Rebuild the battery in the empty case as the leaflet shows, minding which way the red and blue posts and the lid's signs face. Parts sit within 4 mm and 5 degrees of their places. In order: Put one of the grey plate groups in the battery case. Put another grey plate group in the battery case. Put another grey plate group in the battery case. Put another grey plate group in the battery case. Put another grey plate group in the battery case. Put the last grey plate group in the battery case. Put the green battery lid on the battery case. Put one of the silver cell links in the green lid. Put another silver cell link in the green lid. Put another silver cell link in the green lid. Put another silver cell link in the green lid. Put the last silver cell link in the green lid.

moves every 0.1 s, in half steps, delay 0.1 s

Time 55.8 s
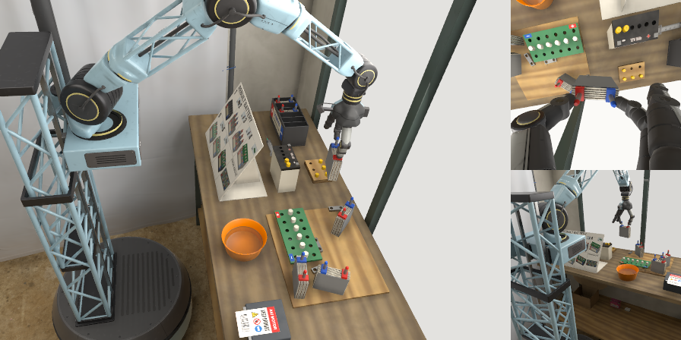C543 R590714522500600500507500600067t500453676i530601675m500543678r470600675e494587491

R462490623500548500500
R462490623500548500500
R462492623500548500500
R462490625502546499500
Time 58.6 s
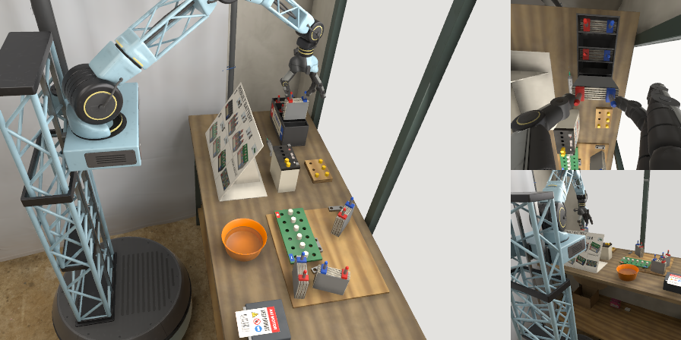C543 R566729620501600500598499521067t500453676i530601675m500543678r470600675e485601559

R497510499
R497514499
R497524499
R500534500
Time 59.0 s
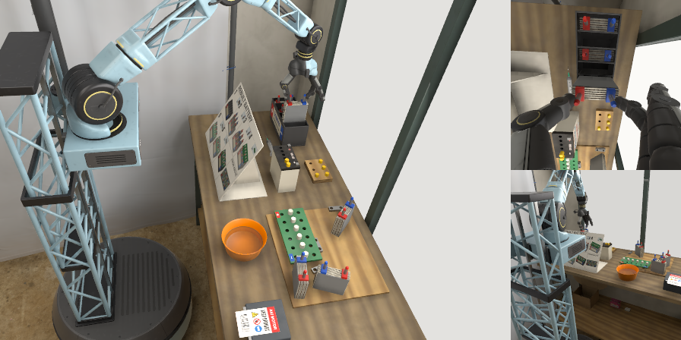C543 R566733620501600500598499521067t500453676i530601675m500543678r470600675e486603560

R500550500
R499562498
R499566498
R499558498
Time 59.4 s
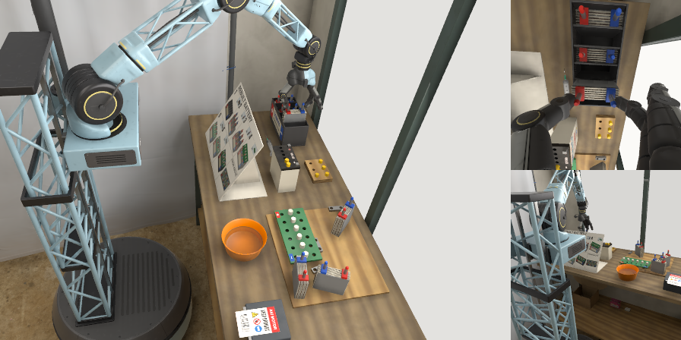C543 R566746620501600500598499521067t500453676i530601675m500543678r470600675e489609562

R500544500
R497532499
R499518498
R499514498t500520497i500506497m500471493
